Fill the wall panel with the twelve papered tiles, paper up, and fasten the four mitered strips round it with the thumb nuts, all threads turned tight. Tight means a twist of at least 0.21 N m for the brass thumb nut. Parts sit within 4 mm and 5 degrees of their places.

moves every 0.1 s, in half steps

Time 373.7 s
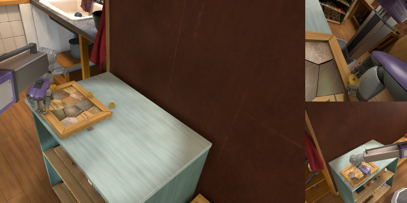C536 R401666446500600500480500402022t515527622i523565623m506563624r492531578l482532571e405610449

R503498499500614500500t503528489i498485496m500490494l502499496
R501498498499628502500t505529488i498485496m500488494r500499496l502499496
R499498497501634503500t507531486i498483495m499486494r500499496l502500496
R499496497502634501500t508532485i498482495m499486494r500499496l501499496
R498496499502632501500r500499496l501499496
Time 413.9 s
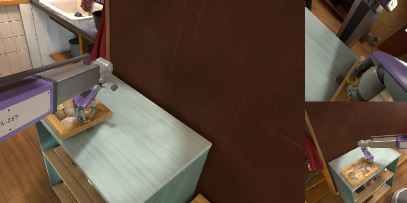C536 R450666436501600500429500429024t515524622i524563623m507564624r491531578l482532570e459610435

R500498500502632501500t500506499i500499500m500494499r500500499
R500498500502632501500t501510497i499497499m499491498r500499497l501500498
R502498501502634501500t501514496i499495499m499489497r500499496l502499496
R502498501502632501500r500499496
R503498499503632499500r500499496l502499496
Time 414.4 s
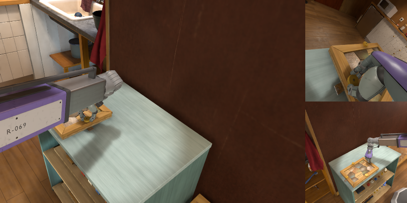C536 R449666437500600499406501533021t515527622i524562623m506563624r492531575l483531567e466609409

R503498499503632499500i499494499r500499496l501499496
R503498497503630499500i499495499r500499496
R503498497503626499500r500499496l501499496
R503498497503618497500m500490496r500499496l501500496
R502498496502608496500
